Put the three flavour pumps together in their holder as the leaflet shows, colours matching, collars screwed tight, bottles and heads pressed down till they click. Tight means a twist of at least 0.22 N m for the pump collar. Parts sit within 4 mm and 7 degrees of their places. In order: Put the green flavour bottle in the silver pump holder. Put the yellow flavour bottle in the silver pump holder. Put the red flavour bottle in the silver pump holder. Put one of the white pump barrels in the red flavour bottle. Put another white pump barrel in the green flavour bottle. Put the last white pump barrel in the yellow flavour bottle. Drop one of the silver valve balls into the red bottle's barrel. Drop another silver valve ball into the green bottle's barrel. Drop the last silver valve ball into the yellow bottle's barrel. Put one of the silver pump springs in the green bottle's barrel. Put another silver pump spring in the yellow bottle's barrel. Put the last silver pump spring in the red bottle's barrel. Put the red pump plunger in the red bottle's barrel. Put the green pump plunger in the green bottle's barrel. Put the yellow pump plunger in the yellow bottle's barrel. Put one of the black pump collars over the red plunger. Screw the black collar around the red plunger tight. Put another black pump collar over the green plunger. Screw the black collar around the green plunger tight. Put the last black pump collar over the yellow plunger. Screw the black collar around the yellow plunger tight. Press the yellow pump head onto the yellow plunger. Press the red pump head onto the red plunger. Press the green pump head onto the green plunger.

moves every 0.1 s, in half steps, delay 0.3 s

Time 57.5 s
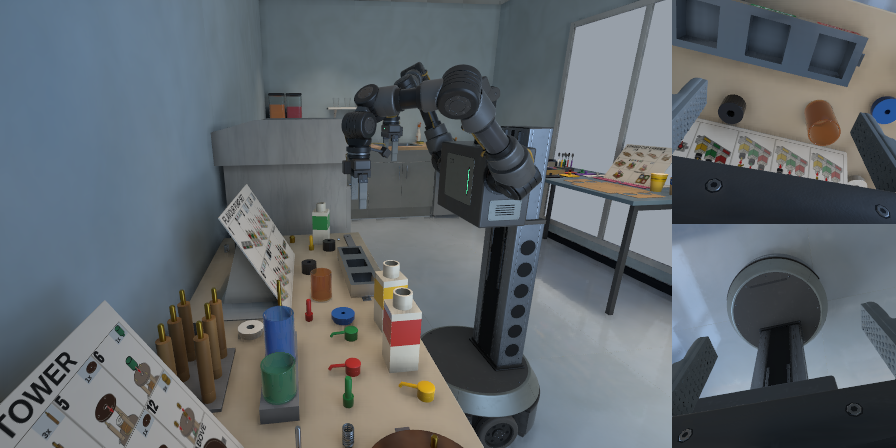C517 R552544611500600500486500599110e584463671 L515563505500600500514500401110e577489489

hold
R500496500 L500496500
R500488500e500488500 L500488500e500488500
R500478500e500476500 L500476500e500476500
R502466500e498464500 L502466500e500464498
R502456500e500458500 L502456500e500458500
R500446500e504452501 L500446500e501452504
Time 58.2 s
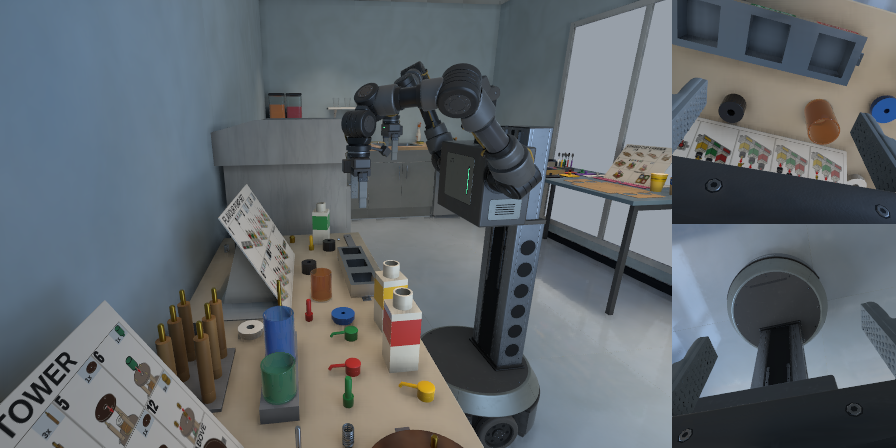C517 R552541611500600500486500599110e584461671 L515561505500600500514500401110e577486489

R500444500e506452499 L500444500e501450506
R500452500e504456499 L500450500e502454502
R500456500e500456500 L500456500e500456500
R500456500e498456500 L500458500e500458500
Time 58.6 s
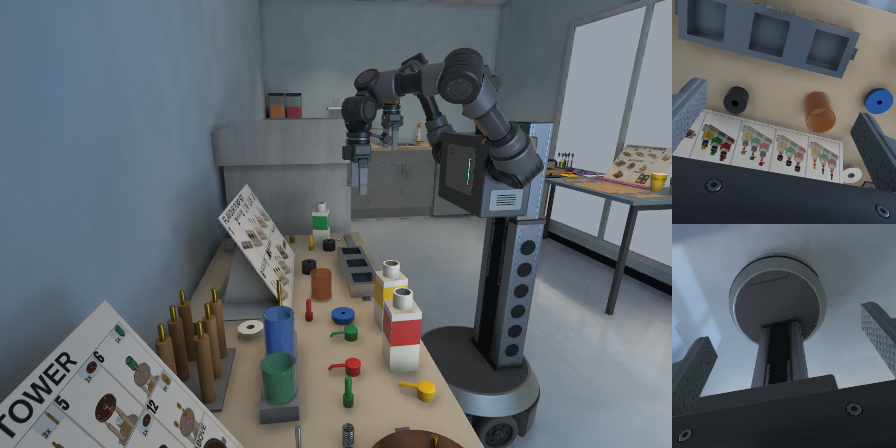C517 R552531611500600500486500599110e585452671 L515550505500600500514500401110e577477490

R500458500e498456502 L500460500e498458498
R500458500e500456500 L500456500e500456500
R500456500e500456500 L500456500e500456500
R502454500e500456500 L500454500e500456500
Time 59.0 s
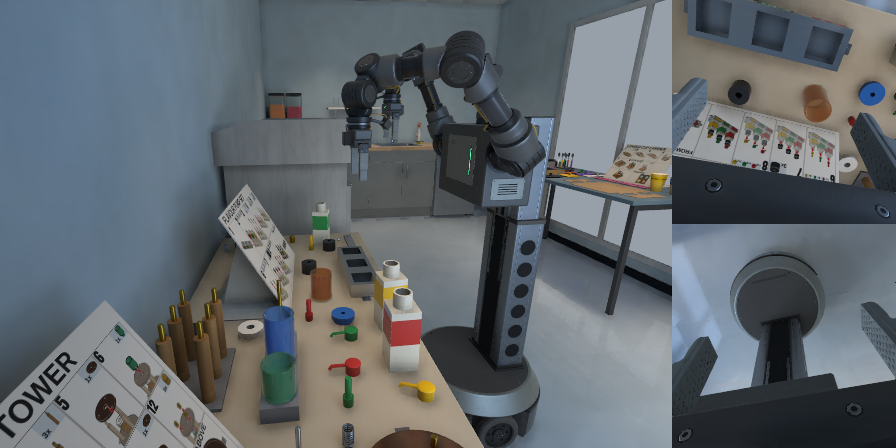C517 R552522611500600500486500599110e585443671 L515541505500600500514500401110e577468490

R502454500e500456500 L502454500e500456500
R500460500e500458500 L500458500e500458500
R500460500e500458500 L500460500e500458500
R500458500e500456500 L500458500e500456500
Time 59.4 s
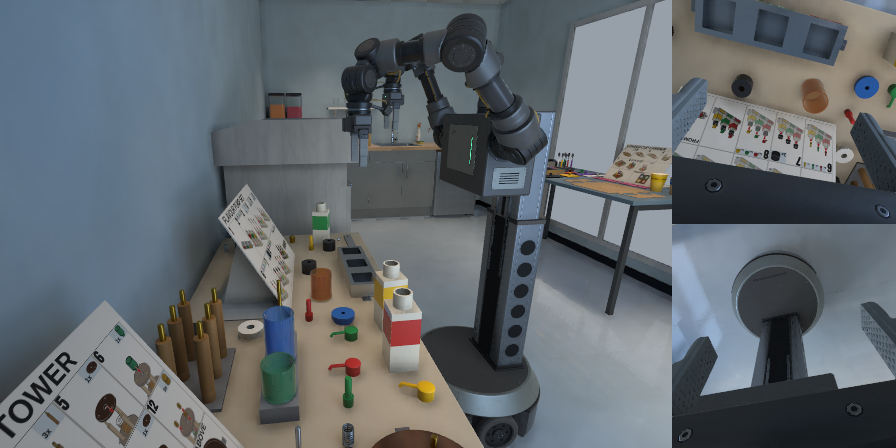C517 R552513611500600500486500599110e585434671 L515532505500600500514500401110e577458490

R500456500e500456500 L500456500e500456500
R500456500e500456500 L500454500e500456500
R500456500e500458500 L502456500e500458500
R500458500e498458500 L500458500e500458500
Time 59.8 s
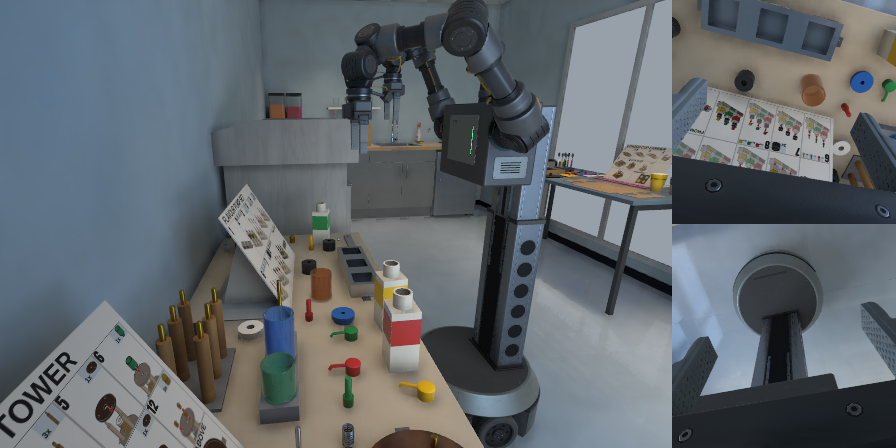C517 R552504611500600500486500599110e585425671 L515523505500600500514500401110e577449490

R500466500e496460501 L500466500e499462496
R500476500e492466501 L500478502e497470494
L500490500
hold
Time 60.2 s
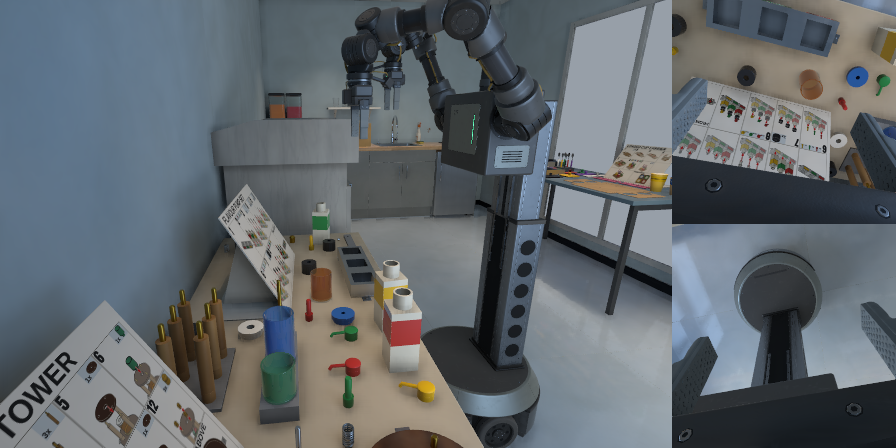C517 R552496611500600500486500599110e585416671 L515515505500600500514500401110e577441490

hold
hold
hold
L498506512500512498470
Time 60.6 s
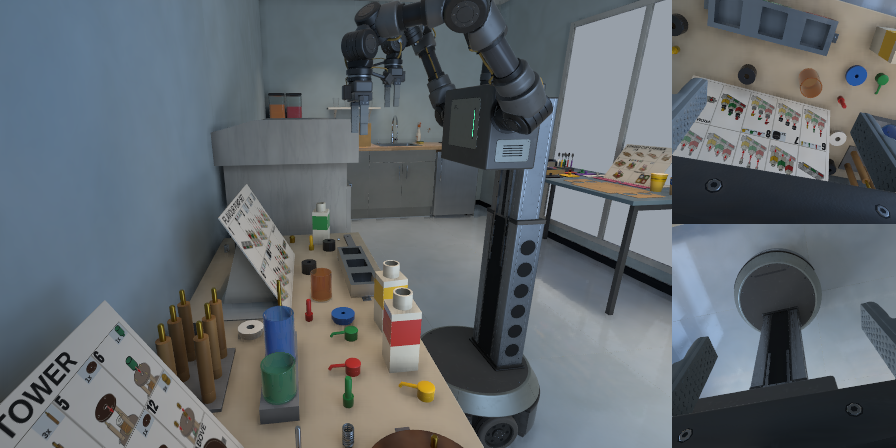C517 R552494611500600500486500599110e584414671 L515514505500600500514500401110e577439489

L493516525501528496500
L486532543499548494500
L480542556499564494500
L479548564499574494500
L479548566497576492500
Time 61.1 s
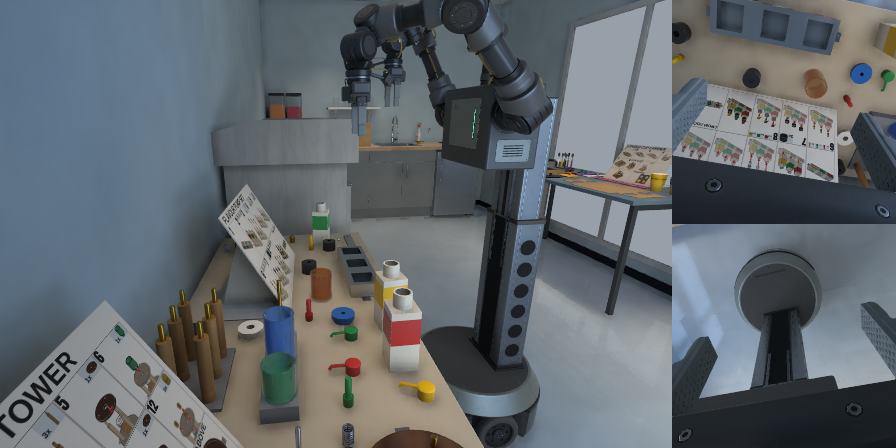C517 R552494611500600500486500599110e584414671 L514516508502600500502500400103e573440493

L479546566495576493500
L479546566495574493500e460530567
L479548564495574493500e461536565
L479548564495576495500e469530566
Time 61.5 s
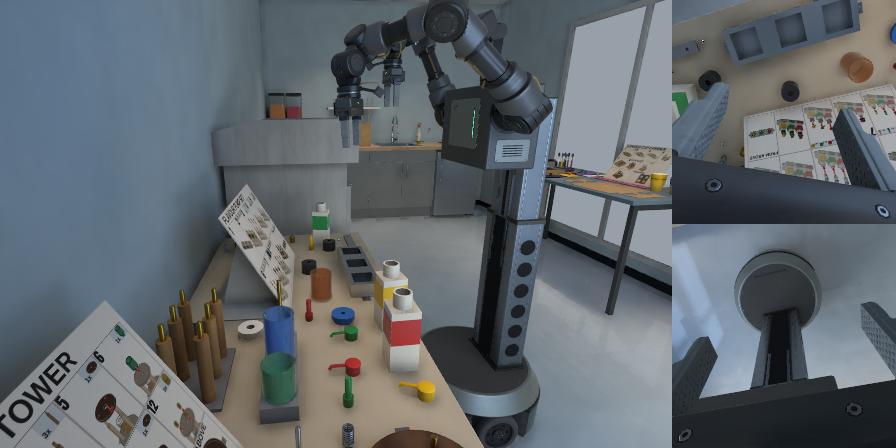C517 R552494611500600500486500599110e584414671 L510526521507600496451500413080e565444507

R500500500 L479548564492576497500e473530567
L479548562492574497500e473538563
L481548564492574497500e477538562
L479548564492576499500e482536556
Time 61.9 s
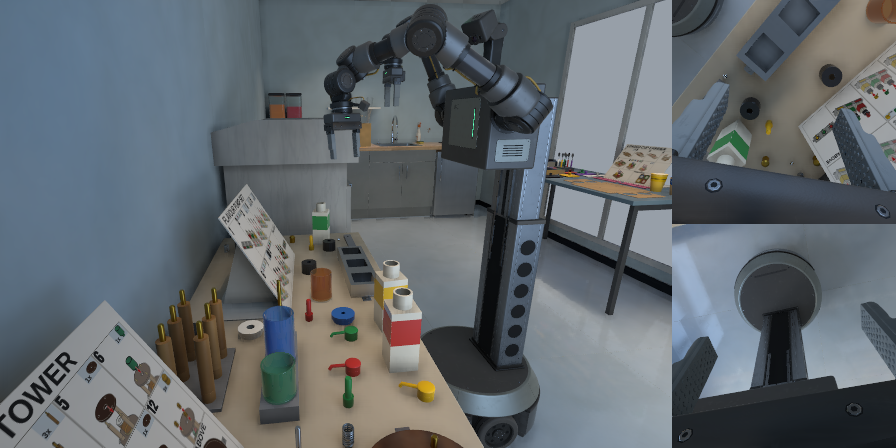C517 R552494611500600500486500599110e584414671 L505536534507599488413500451080e558451520

L479548564492576501500e485534550
L479548564492576503500e486538544
L479548564492576503500e487540539
L479548566493576505500e484544530
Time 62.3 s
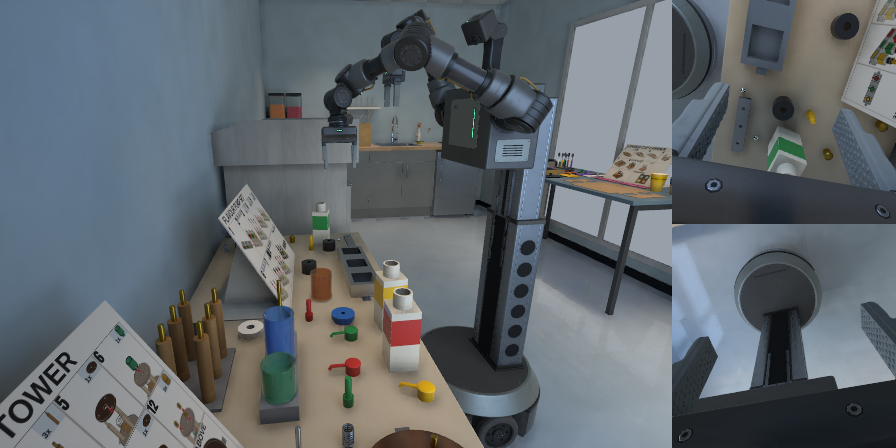C517 R552494611500600500486500599110e584414671 L501546548500598480400500502080e554459533

L479548564493574505500e487540522
L479548564493576505500e490540517
L479548564495576507500e488540511
L479548566497576508500e489540507
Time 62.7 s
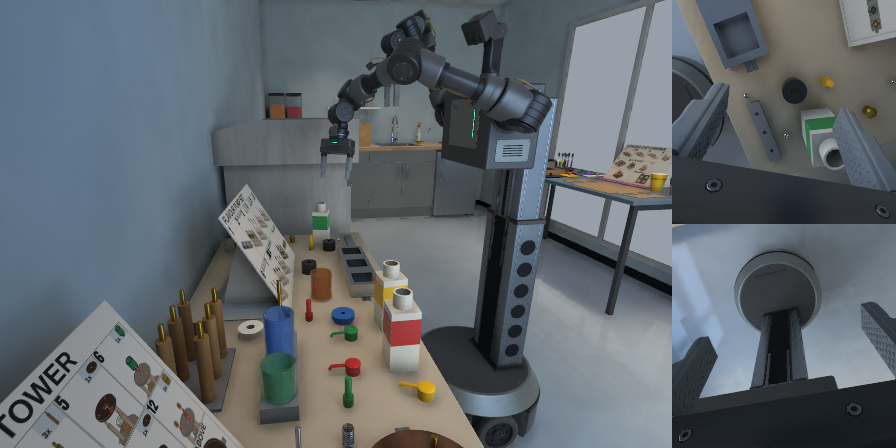C517 R552494611500600500486500599110e584414671 L497556561486597478416500554080e551468540

L479548564497574508500e490540503
L479548562497574510500e490538499
L480544558499570510500e489540492
L483538552501562508500e489538488
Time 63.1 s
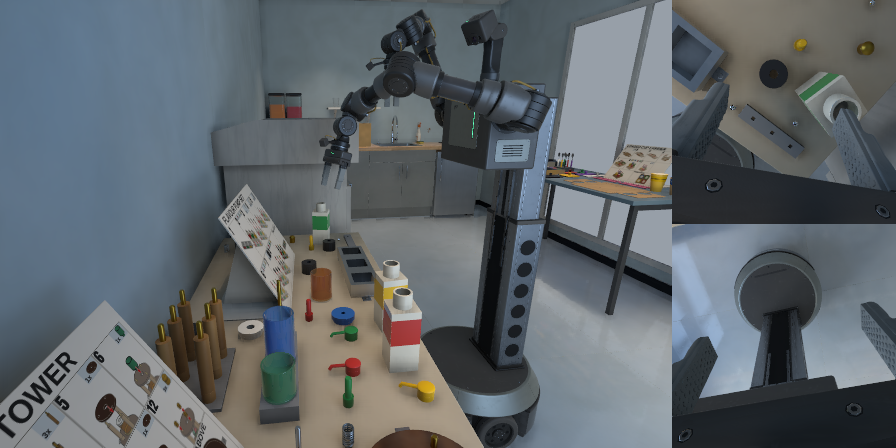C517 R552494611500600500486500599110e584414671 L492566574472595486456500590080e548476542

L487528539501546506500e493528491
L491518523501530504500
L497510510
hold
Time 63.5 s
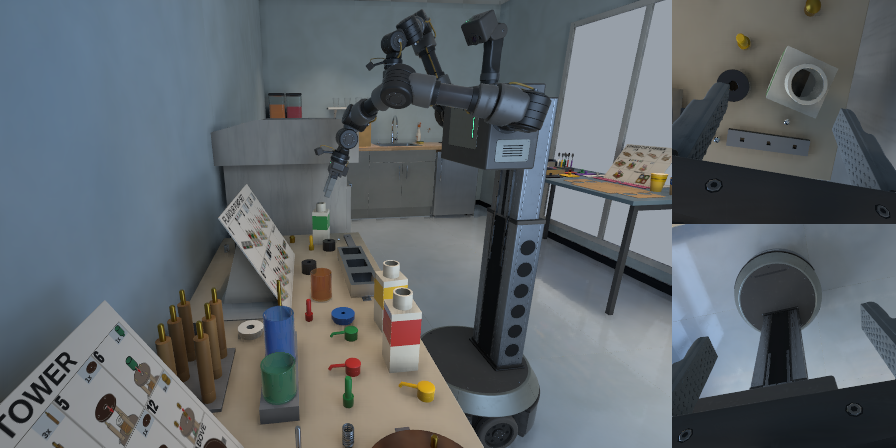C517 R552494611500600500486500599110e584414671 L488575586464593500501500600080e547483541

L502498500500500500500
L500498500
hold
L498502500
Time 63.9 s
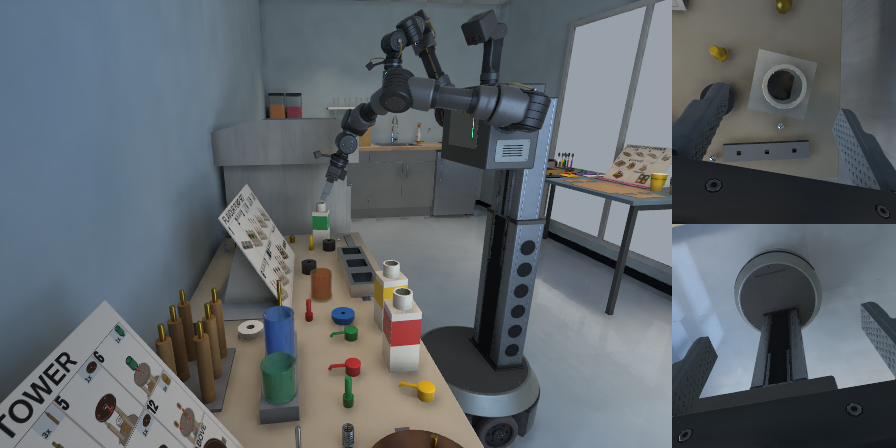C517 R552494611500600500486500599110e584414671 L488577588463593504510500599080e546484541

L492506501
L482514502e497526506
L473530502e497544510
L471546502500502500500e496558512
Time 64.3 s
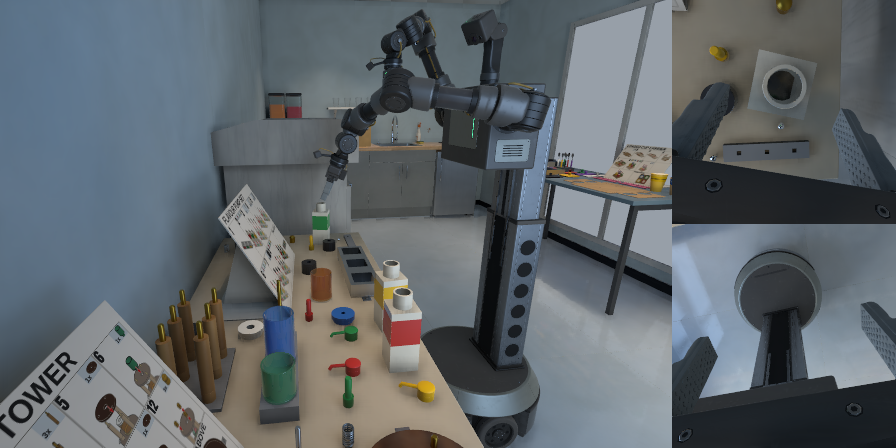C517 R552494611500600500486500599110e584414671 L487577588463593504510500599080e546485542

L480558501e497564510
L492562501e497562508
L500562500e499558506
L500554500e501554504
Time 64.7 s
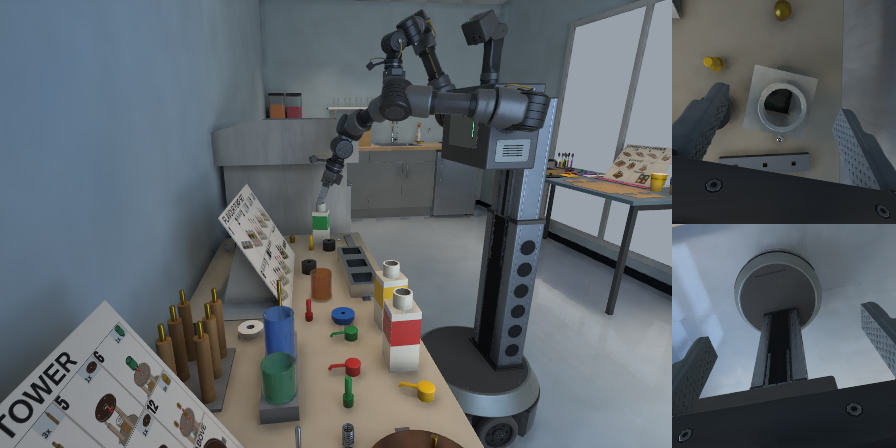C517 R552494611500600500486500599110e584414671 L482584588463593504511500599080e546496544

L500542500
L500528500
L500512500
hold
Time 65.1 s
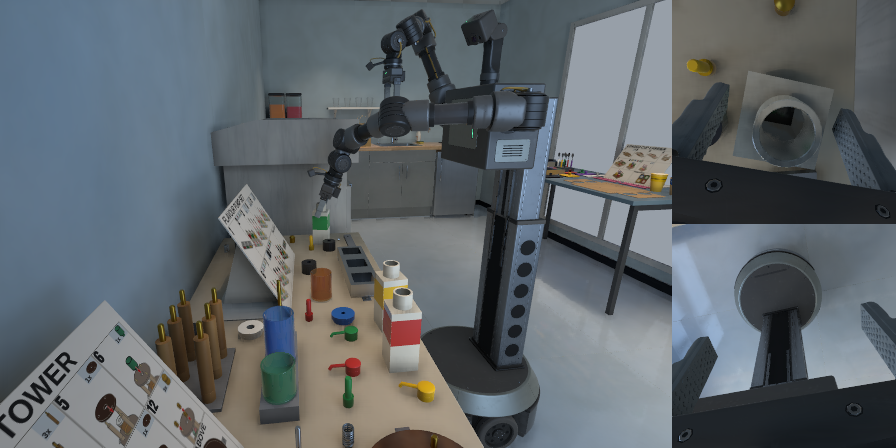C517 R552494611500600500486500599110e584414671 L482596588463593504511500599080e546507545

hold
L502500500500500500469
hold
L500500500
